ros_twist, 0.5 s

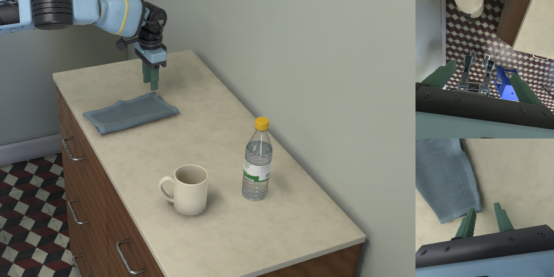R 610 -384 50, 0 0 -100, -9 100 0, 38. L 366 -1 277, 0 0 -100, 0 -100 0, 110. Camera -37 -2034 1068, 38 73 -56, 90 -43 5

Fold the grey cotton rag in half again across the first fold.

right_twist: {linear: {x: 0.001, y: -0.031, z: 0.043}, angular: {x: 0.00, y: 0.00, z: 0.79}}
right_gripper: {position: 0.038}
left_twist: {linear: {x: 0.000, y: 0.000, z: 0.000}, angular: {x: 0.00, y: 0.00, z: 0.00}}
left_gripper: {position: 0.110}
